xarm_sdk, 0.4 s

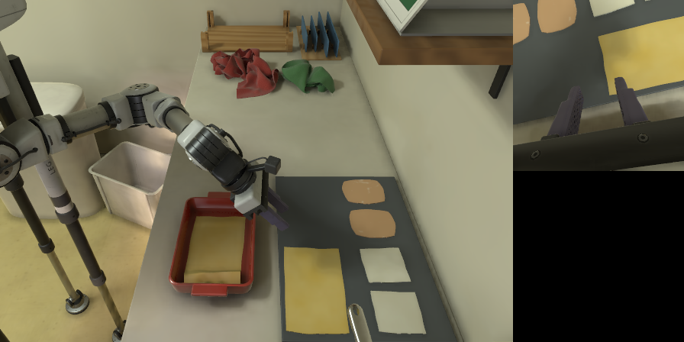R 766 287 981, 55 33 -77, 51 -86 0, 40. Base. Camera 1047 -235 1604, -42 64 -65, 84 55 0
arm.set_servo_cartesian([766.1, 287.4, 981.2, -179.8, -39.6, 30.7])
arm.set_gripper_position(306)
base.move(0.0, 0.0, 0.0)

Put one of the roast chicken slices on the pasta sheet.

arm.set_servo_cartesian([827.3, 367.2, 975.1, -179.8, -40.7, 30.4])
base.move(-0.1, 0.1, 0.0)
